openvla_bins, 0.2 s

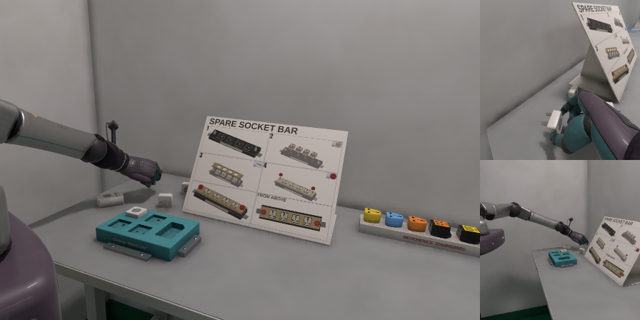R -299 58 1044, -8 48 87, 100 3 7, 19, tips 14 24 124, 14 72 125, 6 44 67, -10 40 60, -21 39 55. Base. Camera 412, 5 -96 -28

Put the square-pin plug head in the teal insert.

130 107 110 113 103 119 11 128 123 131 127 133 131 128 128 126 128 128 128 128 128 127 128 128 128
